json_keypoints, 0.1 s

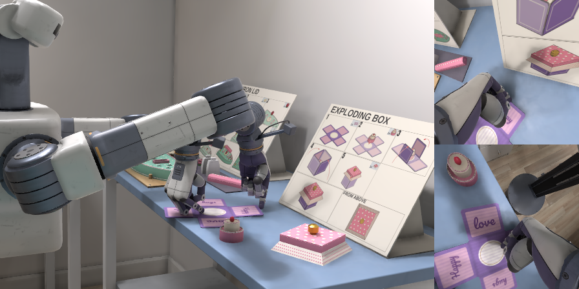R 486 51 11, 56 23 -79, -73 -31 -61, 0, tips 21 43 80, 18 44 123, 6 44 74, -10 40 66, -22 39 59. L 643 25 19, -19 -39 -90, -62 -67 42, 0, tips 21 -44 81, 17 -49 125, 6 -44 74, -10 -40 66, -22 -38 59. Base. Camera -92 -1220 434, 43 88 -18, 90 -43 4
{"right": {"points": [418.5, 22.3, 106.6, 493.2, 53.6, 17.4, 478.5, 47.5, 5.2], "thumb": [20.6, 43.5, 80.4], "index": [17.9, 43.6, 123.1], "middle": [5.9, 43.5, 74.5], "ring": [-10.2, 40.1, 66.3], "little": [-22.3, 39.1, 59.3]}, "left": {"points": [665.6, 71.9, 127.5, 636.9, 18.7, 23.4, 649.2, 32.1, 15.1], "thumb": [21.0, -44.1, 80.7], "index": [17.2, -49.1, 125.0], "middle": [6.1, -43.6, 74.2], "ring": [-10.0, -40.0, 66.3], "little": [-22.1, -38.4, 59.4]}, "base": [0.0, 0.0, 0.000]}

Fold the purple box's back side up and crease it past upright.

{"right": {"points": [420.2, 21.7, 102.3, 494.3, 52.5, 12.5, 479.6, 46.3, 0.4], "thumb": [20.6, 44.1, 80.4], "index": [14.9, 59.5, 127.0], "middle": [5.9, 43.6, 74.5], "ring": [-10.4, 40.5, 66.9], "little": [-22.3, 39.2, 59.3]}, "left": {"points": [661.3, 74.4, 146.7, 631.9, 21.4, 42.6, 644.2, 34.8, 34.2], "thumb": [21.0, -44.2, 80.8], "index": [17.0, -49.0, 124.8], "middle": [6.1, -43.5, 73.9], "ring": [-10.2, -40.4, 66.7], "little": [-22.0, -38.4, 59.3]}}
